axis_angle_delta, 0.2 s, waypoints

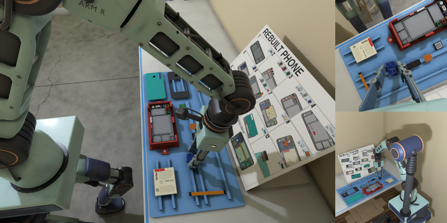R 461 0 28, -21 4 -98, 19 98 0, 39. Camera 369 -263 578, 4 63 -78, 99 -11 -3

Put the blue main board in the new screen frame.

position: 0.0 0.0 0.0; gripper: 2.6
